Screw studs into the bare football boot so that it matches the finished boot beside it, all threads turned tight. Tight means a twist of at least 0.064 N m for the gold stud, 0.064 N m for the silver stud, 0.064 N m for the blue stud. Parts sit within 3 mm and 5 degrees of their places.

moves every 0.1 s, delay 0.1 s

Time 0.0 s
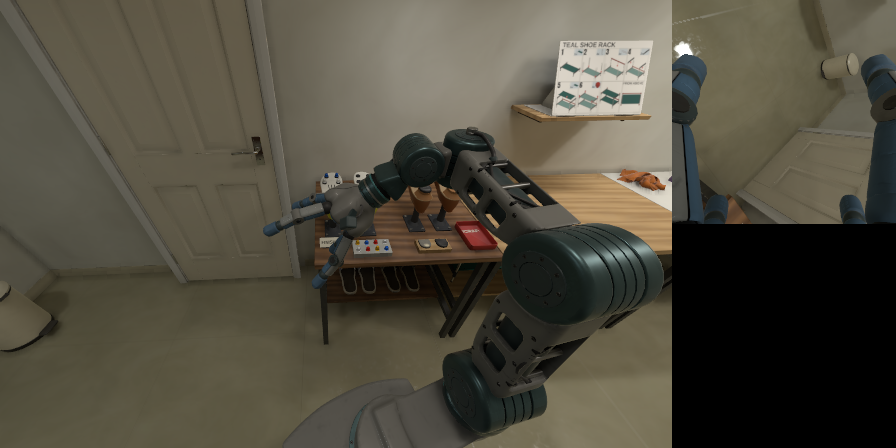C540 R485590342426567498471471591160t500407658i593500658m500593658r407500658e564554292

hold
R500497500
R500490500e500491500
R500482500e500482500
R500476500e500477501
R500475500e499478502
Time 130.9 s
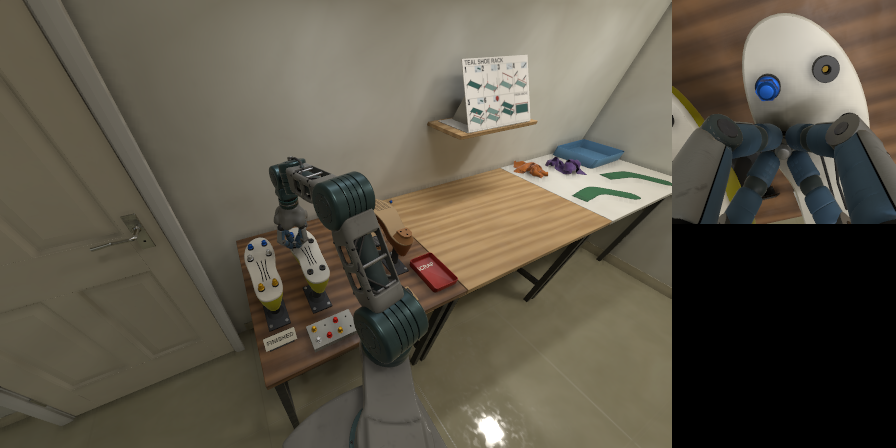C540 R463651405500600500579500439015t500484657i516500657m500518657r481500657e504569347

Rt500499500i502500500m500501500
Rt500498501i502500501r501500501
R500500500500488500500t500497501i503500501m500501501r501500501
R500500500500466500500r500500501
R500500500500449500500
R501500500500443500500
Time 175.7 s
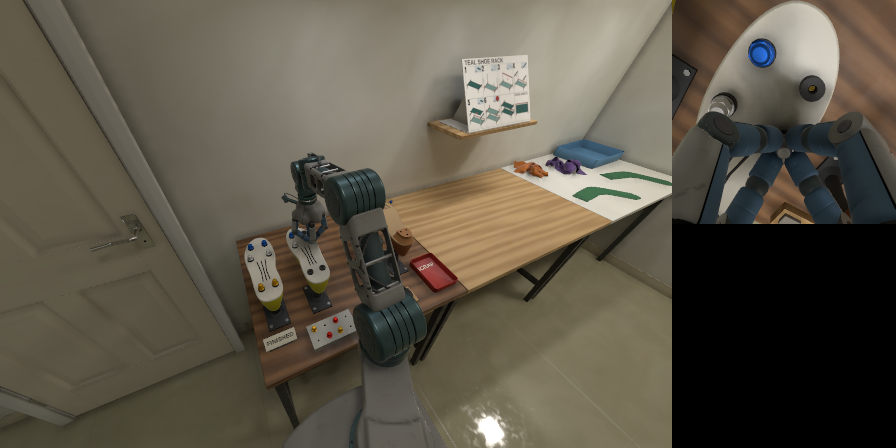C540 R477651411500600500599500515010t500485655i515500655m500515655r485500655e508567349

R500499500500558500500t500505498i488499494e498499498
R500499500500554500500t500504498i491499495m500491495r509499495
R500499500500535500500t500501500i497500499m500497499r503500499
R500499500500516500500t500501500i499500500m500499500r501500500
Rt500501500i499500500m500499500r501500500
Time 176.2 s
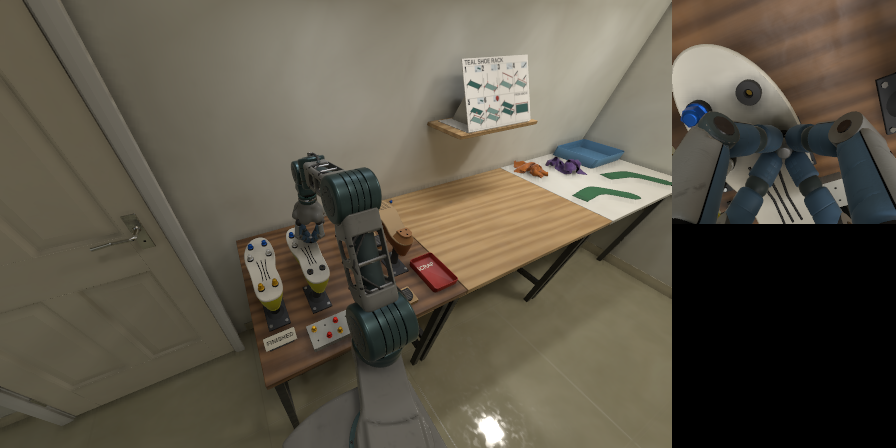C540 R477651411499600500572500431011t500485655i516500655m500515655r484500655e507566348

Rt500501499i499500499
Rt500501499
Rm500498499
Ri498500499r502500499
R500500500500499500500t500498499i501500499m500501498r499500498
R500500500500498500500
R500500500500486500500t500498500i501500499r499500499
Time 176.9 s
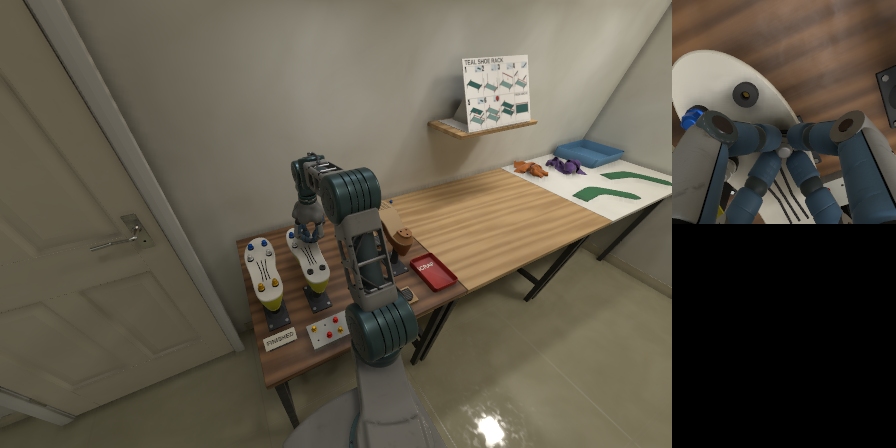C540 R477651411499600500570500429014t500483654i517500655m500517655r483500655e507566348

R500499500500466500500r499500500
R500500500500451500500m500500501
R500500500501445500500t500501500
R500500500501443500500t500500501i501500501m500501501r499500501
R500500500500442500500
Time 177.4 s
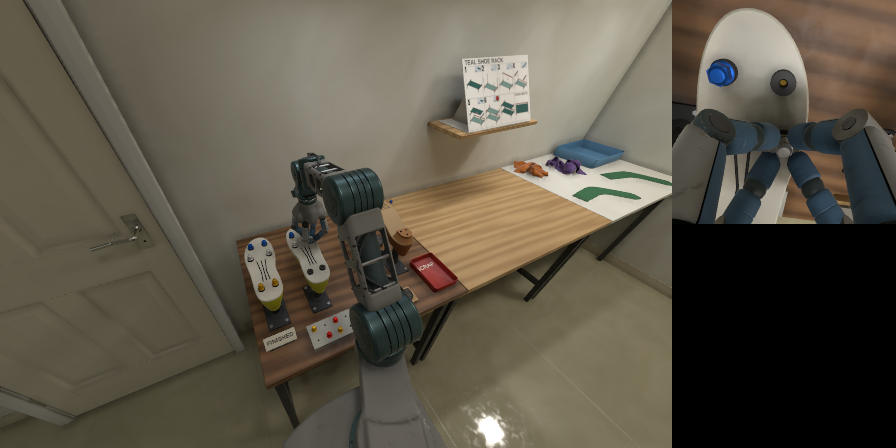C540 R477651411500600500600500492016t500482655i518500655m500518655r482500655e508567348

R500500500500442500500t500499500
R500500500500442500500t500498501i502500501m500503501r498500501e507504503
R500499500500442500500t500496502i503500502m500504502r497500502
R501500500500443500500t500496502i504500502m500504502
R500500500500443500500r497500501
